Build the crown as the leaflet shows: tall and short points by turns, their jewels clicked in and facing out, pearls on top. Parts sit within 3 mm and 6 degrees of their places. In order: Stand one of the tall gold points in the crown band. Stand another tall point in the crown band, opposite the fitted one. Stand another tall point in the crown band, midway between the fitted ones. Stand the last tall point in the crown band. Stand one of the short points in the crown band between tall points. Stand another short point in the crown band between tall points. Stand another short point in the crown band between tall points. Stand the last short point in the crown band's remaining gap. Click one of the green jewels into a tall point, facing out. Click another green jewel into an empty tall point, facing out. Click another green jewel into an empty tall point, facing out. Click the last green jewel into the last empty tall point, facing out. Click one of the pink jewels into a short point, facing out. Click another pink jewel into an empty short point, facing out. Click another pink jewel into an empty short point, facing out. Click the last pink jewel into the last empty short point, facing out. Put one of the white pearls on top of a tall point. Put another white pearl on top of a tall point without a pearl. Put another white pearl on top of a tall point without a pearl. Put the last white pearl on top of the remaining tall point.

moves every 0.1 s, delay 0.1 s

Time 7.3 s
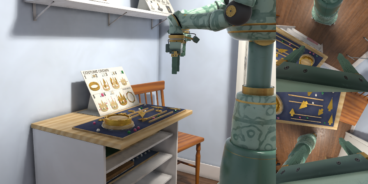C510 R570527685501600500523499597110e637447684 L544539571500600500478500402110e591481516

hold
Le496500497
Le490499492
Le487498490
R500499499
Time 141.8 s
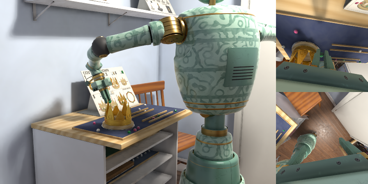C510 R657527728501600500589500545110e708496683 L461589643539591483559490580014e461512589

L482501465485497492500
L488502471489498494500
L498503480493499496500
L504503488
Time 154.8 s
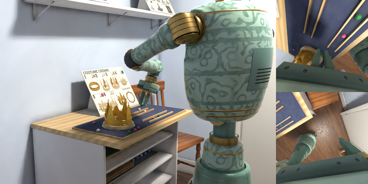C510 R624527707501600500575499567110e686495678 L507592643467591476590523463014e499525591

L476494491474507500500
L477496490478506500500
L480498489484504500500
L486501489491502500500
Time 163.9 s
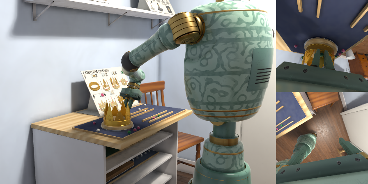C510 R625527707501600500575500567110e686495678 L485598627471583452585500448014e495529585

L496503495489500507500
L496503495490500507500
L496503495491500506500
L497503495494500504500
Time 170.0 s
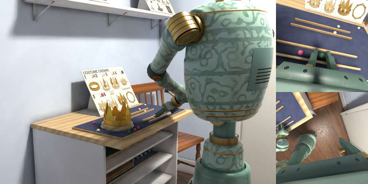C510 R624527707501600500575500567110e686495678 L531610665433560544555500583028e525540596

hold
hold
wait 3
L500490499
L499481497502498499500
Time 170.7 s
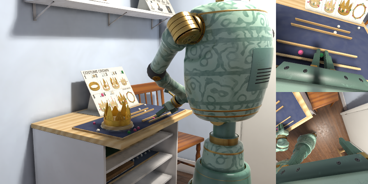C510 R624527707501600500575500567110e686495678 L531609665433560544555500584014e523539596

L495478488509491493500
L490478478516483487500e469503483
L487481471521478483500e469508475
L486485469523475482500
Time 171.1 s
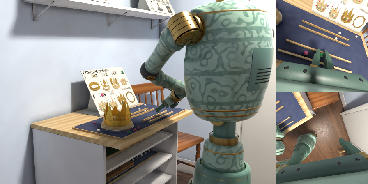C510 R624527707501600500575500567110e686495678 L529600658435562543539478590014e511540589

L486488468523474481500
L487491468523473481500
L487492469524472482500
L487493470524472482500
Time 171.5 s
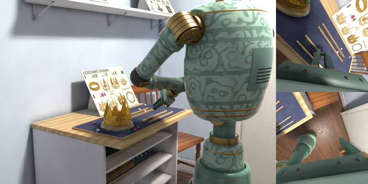C510 R624527707501600500575500567110e686495677 L523595644438567541492443582014e503549572

L487494470523471482500e494517462
L488494471522471482500
L488495472522471482500
L488495471522470482500
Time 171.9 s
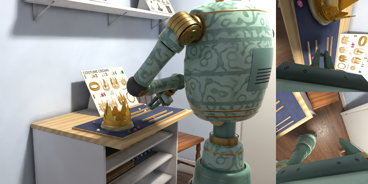C510 R624527707501600500575500567110e686496678 L518592632440570538445429545014e502556555

L488496471522469482500
L488496471522469483500e505508462
L488497470521470484500
L487497470520470484500
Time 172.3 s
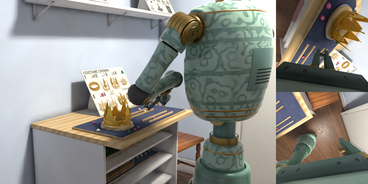C510 R624527707501600500575500567110e686495677 L512590619443574536419442490014e504560538

L487497469520469484500
L487498469520469484500e506499462
L486498470518471485500e504496464
L486499472516473487500e505495467
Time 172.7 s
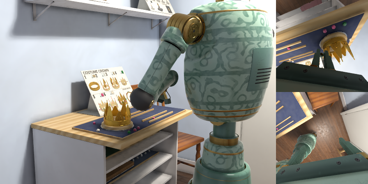C510 R625527707501600500575500567110e686495678 L507589607446577534423470444014e506560524

L487500477513476489500e504494473
L488500484510481492500
L489501493506489495500
L490503500503495498500
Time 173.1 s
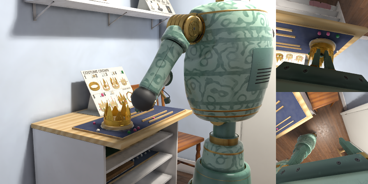C510 R624527707501600500575500567110e686495677 L501589597448580531445496417014e508558512

L493502501
hold
hold
hold
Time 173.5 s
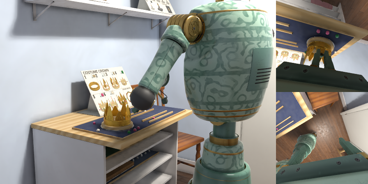C510 R624527707501600500575500567110e686495678 L498590597448580531449500414014e507557511

hold
L500503501500500498500
L500508502499500497500
L500514502498500497500
L499517503498500496500
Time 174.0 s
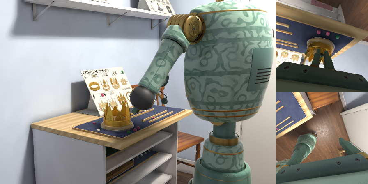C510 R624527707501600500575500567110e686495678 L498591597450581530449500414014e507557512

L495515504
L492510505499500498500
L492504505
L493501504e493497504
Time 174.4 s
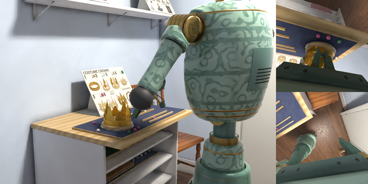C510 R624527707501600500575500567110e686495678 L496598599453584528449500414014e506557514

L493500504
L493499504
L491499505
L490500505
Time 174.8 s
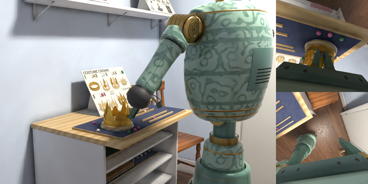C510 R624527707501600500575500567110e686495678 L493598601454584528449500414014e504556515

L491500504
hold
hold
hold
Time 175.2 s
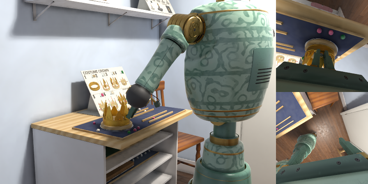C510 R625527707501600500575500567110e686495677 L492598602454585528449500414014e503556516

hold
hold
L498501500
L501501499
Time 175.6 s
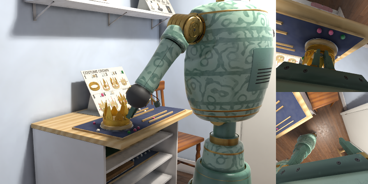C510 R625527707501600500575500567110e686495678 L492598602454585528449500414014e503556516

L504501497
L506501496
L505500497
hold
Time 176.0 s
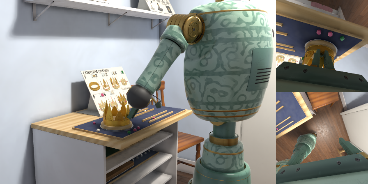C510 R624527707501600500575500567110e686495678 L493598601453584528449500414013e504556515

hold
L500500500
L498500502500500500512
hold
L498500501
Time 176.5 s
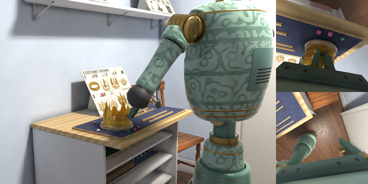C510 R625527707501600500575500567110e686495678 L492598602453584528449500414025e504556516

hold
L500498499
L505493497
L509487494499502501500
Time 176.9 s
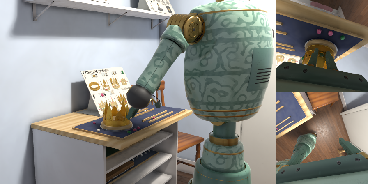C510 R624527707501600500575500567110e686495678 L492598602453584528449500414025e504556516

L510485491493511504500
L509486489486520509500e491494500
L506491489481525512500e488493504
L502497491479528513500
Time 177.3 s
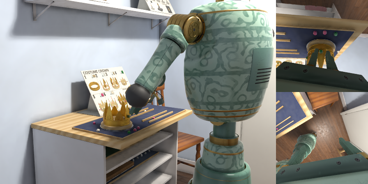C510 R624527707501600500575500567110e686495678 L497592598451583526433483428025e502555515

L500501492477530512500
L500502492476530512500
L500502492476529512500
L500502493476529511500
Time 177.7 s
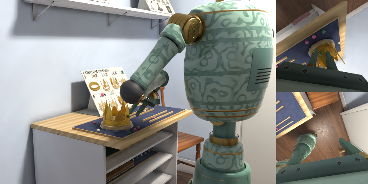C510 R624527707501600500575499567110e686495678 L497592594445581520417451475025e497552517

L499502493476529510500e489493509
L499502493475528510500e489493509
L499502493474528510500e492495510
L500502493474528509500
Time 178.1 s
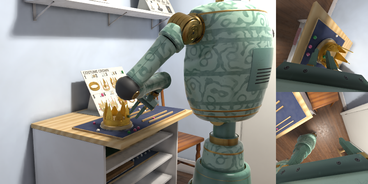C510 R624527707501600500575499567110e686495678 L496593591439578514431439539025e492548521

L500502493474527509500
L499502493473527508500
L499503493472527507500
L499504493472526507500
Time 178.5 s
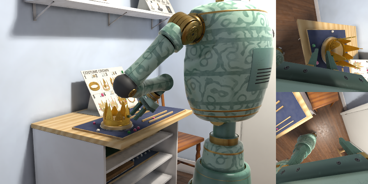C510 R624527707501600500575499567110e686495678 L496594588435575510459455580025e490548524

L500504493474525507500e495496509
L499505492476522505500e494495508
L497507494480517504500e495496507
L496510496484513503500
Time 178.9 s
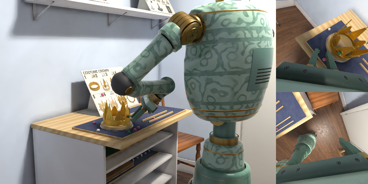C510 R624527707501600500575499567110e686495678 L496596585431572505495488599025e488546527

L496511498491508502500
L496510499
L497506500
L499502500500500499500
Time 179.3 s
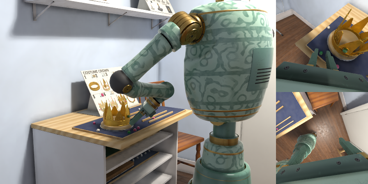C510 R624527707501600500575500567110e686495678 L494601584429570504505500600025e487544530

hold
L501499499500500500500
hold
hold
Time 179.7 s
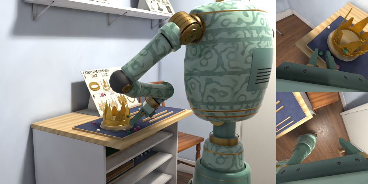C510 R624527707501600500575500567110e686495678 L494601584429571504505500600025e486544530

L499503500
L497507501
L495511501501500501500
L494513501
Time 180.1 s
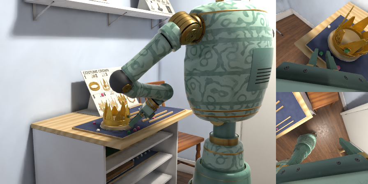C510 R624527707501600500575500567110e686495678 L493603585429570504505500600025e486544530

L494513501
L495511500
L497508500
L499505500
